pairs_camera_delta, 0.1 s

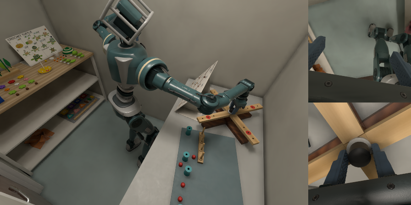R 517 49 996, 0 69 72, 3 -72 69, 40. L -175 -552 1267, 1 70 72, 60 57 -56, 110. Base. Camera 865, 0 -70 -71

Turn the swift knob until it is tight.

R: position x=+0 y=+0 z=+0 rotation rx=-0.1 ry=-14.9 rz=-15.5 grip=-12 | L: position x=+0 y=+0 z=+0 | base forward=+0 left=+0 turn_left=+0.0
